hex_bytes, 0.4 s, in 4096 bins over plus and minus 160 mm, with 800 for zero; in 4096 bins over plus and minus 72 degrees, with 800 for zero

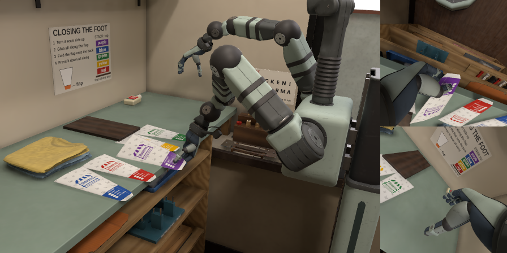R 13 304 1442, 0 100 0, -90 0 44, 79, tips 13 -6 104, 18 86 105, 3 86 105, -10 86 102. L -23 522 1053, -70 40 -59, -8 -87 -49, 0, tips 13 -32 103, 17 -45 105, 3 -46 105, -10 -43 102. Base. Camera 1331, 2 35 94, 100 -4 0

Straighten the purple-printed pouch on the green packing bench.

8067FC7FC8008008000308008008008008008008008008008008008008187DB818800800800D587FE83C8008017BD8008007BF80C7FF7A37F6800800800
